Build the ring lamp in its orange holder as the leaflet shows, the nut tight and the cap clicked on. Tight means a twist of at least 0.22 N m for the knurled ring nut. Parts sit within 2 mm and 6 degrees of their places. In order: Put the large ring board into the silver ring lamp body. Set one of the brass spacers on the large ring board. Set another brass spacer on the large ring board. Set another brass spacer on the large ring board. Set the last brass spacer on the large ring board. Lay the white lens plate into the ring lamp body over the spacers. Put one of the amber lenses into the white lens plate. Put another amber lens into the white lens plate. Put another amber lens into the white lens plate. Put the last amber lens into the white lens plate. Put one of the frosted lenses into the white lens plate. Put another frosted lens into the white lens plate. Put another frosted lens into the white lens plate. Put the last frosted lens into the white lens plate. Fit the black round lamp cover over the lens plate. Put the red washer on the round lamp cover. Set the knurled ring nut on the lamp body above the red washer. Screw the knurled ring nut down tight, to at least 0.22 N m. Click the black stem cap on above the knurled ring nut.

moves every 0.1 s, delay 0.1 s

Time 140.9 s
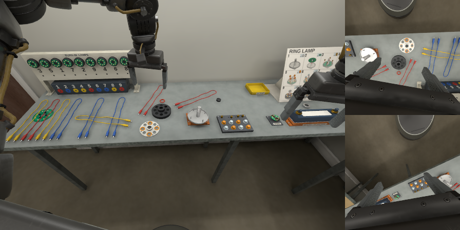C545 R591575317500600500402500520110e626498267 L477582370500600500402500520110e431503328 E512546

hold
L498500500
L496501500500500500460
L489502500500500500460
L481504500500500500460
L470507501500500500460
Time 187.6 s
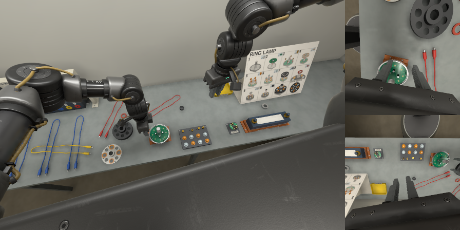C560 R538623340501600499409500458020e591524342 L460671328500600500480500598053e410571310 E485560

R472553481501499501500e460539520 L441496506
R475552484e467543517 L442497506
R481552487e476552512 L442499506
R486551491e484555508 L443499507
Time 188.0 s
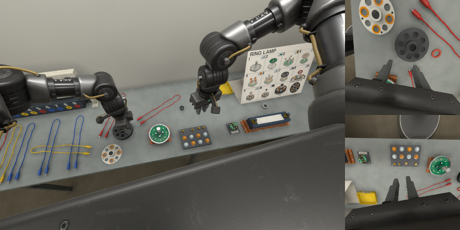C560 R529644334500600500409500457020e577541349 L437670331501600500480500598053e393568304 E485560

R492553494e491554503 L443501506
R495552497e497553499 L443501506
R498551499e500552495 L448503505
R500549499e501544494 L453503505
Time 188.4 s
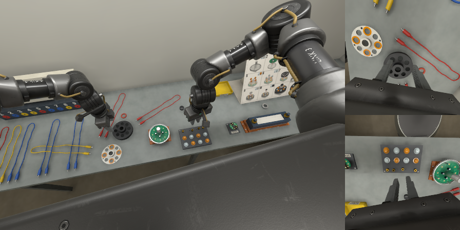C560 R526666332500600500409500457020e575561349 L413670333501600500480500598053e380565297 E485560

R501540500e500533494 L463503504
R501528500e503524495 L472502503
R500514500e503515496 L482503502
R500505500 L488502501
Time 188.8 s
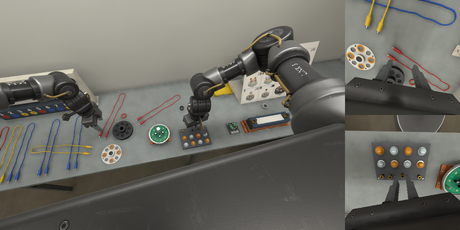C560 R526676332500600500410500457020e575572347 L403671334501600500480500598053e376565293 E485560

L495502500
hold
hold
hold
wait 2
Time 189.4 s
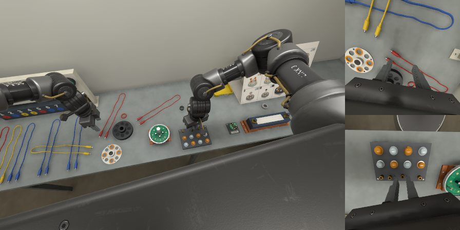C560 R526677332500600500410500457020e575573347 L402672334500600500480500598053e375565293 E485560

hold
R500506499
R500512498
R501514497
R500512499
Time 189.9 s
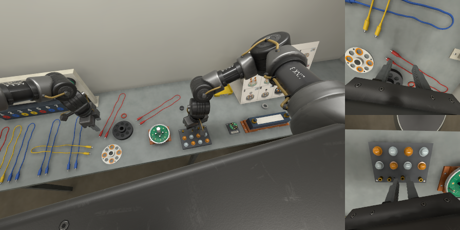C560 R526680331500600500410500457020e574575346 L402672334500600500480500598053e375565293 E485560

R500508500
R500503500
hold
R500499499500500500489
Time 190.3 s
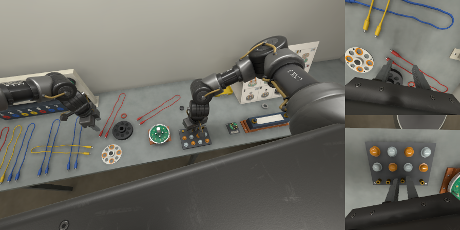C560 R526682331500600500410500457020e574577346 L402672334500600500480500598053e375565293 E485560

R500500500
R500500500
hold
R500499500
R500492500500500500497
